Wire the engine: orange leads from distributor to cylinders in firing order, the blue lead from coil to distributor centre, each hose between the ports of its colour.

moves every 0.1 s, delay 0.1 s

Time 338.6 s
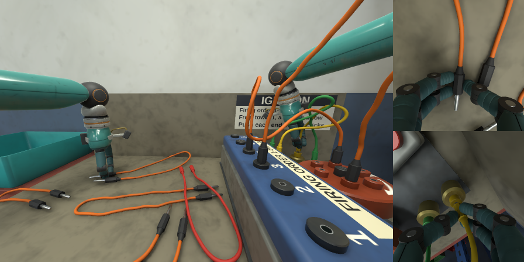C514 R587538354538592499559476577000t500492644i512509647m488509647e595471287 L427559342500600500549500413010t500514645i512487646m488486646e403495272 E496513

hold
Rt500520490m500484492
hold
R502507499
R502508499
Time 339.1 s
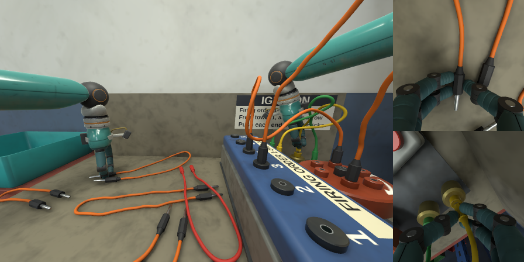C514 R587538354538592499559476577000t500493644i512509647m488508646e595471287 L427559342500600500549500413010t500514645i512487646m488486646e403495272 E496513

R502510498
R503511498
R504512498
R504513498t500522487i500479490m500482491
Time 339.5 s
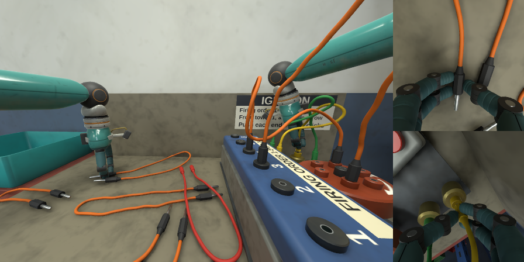C514 R587539354538593500559476577000t500493644i512509646m488508646e595471288 L427559342500600500549500413010t500514645i512487646m488486646e403495272 E496513

hold
hold
R504512498
hold
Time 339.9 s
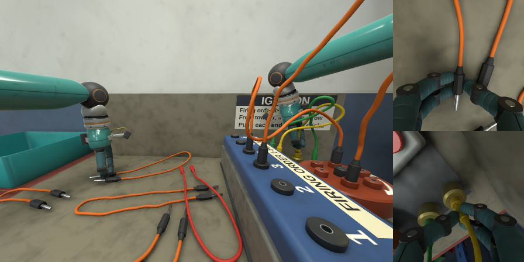C514 R587539354538593500559476577000t500494643i512510647m488508646e595471288 L427559342500600500549500413010t500514645i512487646m488486646e403495272 E496513

hold
R506512497
R508512496
R508514496
R509516496
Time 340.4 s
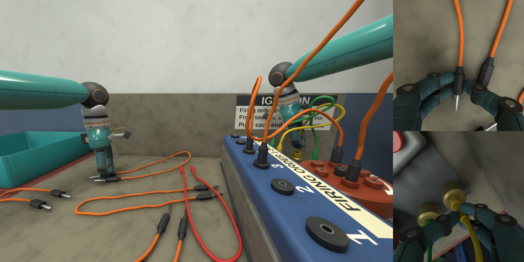C514 R587539354538593500558476578000t500495643i512511647m488508646e595471287 L428559342500600500549500413010t500514645i512487646m488486646e403495272 E496513

hold
Rt500519490
hold
hold
R506515496502501500500
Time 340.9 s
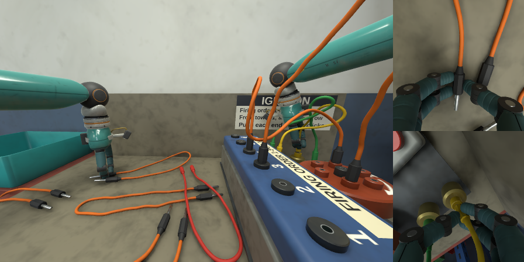C514 R587539354537593501558476577000t500495642i512511647m488508646e596471287 L428559342500600500549500413010t500514645i512487646m488486646e403495272 E496513

R504515495506501501500
R504516495504500501500
R504514497
hold
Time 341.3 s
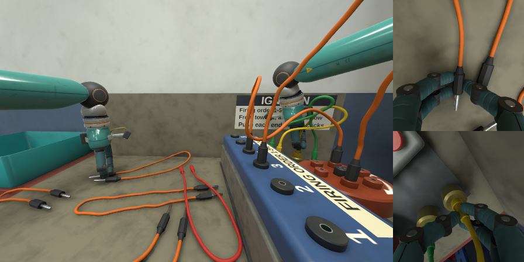C514 R587540353536593508559471575000t500495642i512511647m488507646e600470285 L427558341500600500549500413010t500514645i512487646m488486646e403495272 E496513

hold
hold
R503509498
R503505498
R502501499
